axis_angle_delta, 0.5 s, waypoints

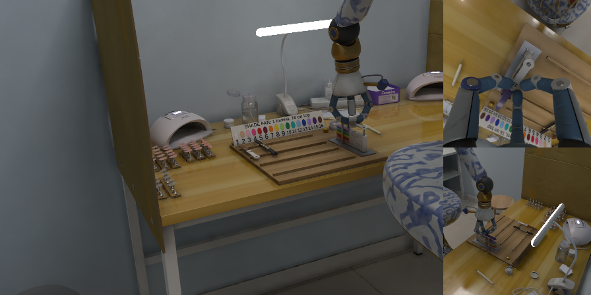R 470 59 80, 5 -13 -99, -9 99 -13, 12, tips 0 -16 134, 11 7 132, -12 8 132. Base. Camera -647 690 477, 92 -22 -33, -26 -96 -8

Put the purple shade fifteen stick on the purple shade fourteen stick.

position: 0.0 -0.1 -1.1; rotation: -0.16 -0.82 0.54 0.3; gripper: 0.0; thumb: 0.0 0.3 -0.2; index: 0.0 -0.2 -0.1; middle: 0.1 -0.2 -0.1
base: 0.0 0.0 0.0
